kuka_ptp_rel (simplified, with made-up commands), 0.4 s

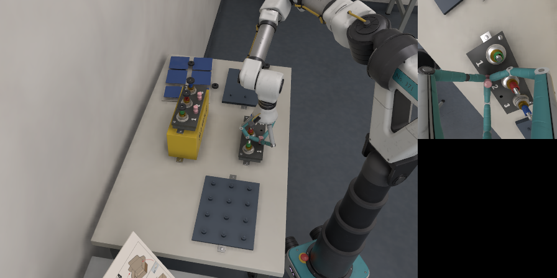R joints 61 89 -97 132 -116 64 -41, 228 -331 26, 0 0 -100, -1 -100 0, 11, tips 0 -10 167, 11 6 167, -11 6 167. Torso joints 478. Base. Camera 743 461 1063, -25 -63 -74, -94 35 2

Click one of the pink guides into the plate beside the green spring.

PTP_REL {A1 -0.35, A2 -0.43, A3 -0.22, A4 -0.49, A5 -0.42, A6 -0.44, A7 0.17}
GRIP(0.0)
